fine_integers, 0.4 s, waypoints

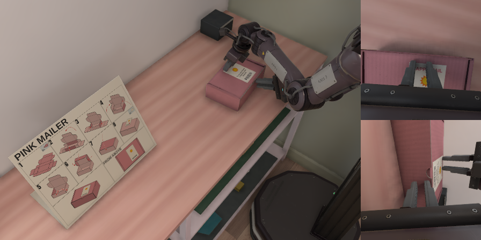R 408 -43 56, 93 5 -37, 36 2 93, 13. L 551 -23 88, 32 1 -95, 2 -100 0, 20. Base. Camera 75 997 1076, 37 -52 -77, -82 -57 0
40796,-4270,5595,14479,15251,10421,1317,55071,-2327,8813,-30955,-302,-5125,1984,0,0,0

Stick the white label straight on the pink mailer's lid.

40752,-4173,5549,14504,15282,10410,1300,50074,-2165,7813,-31001,-279,-5071,1983,-32,9,-8
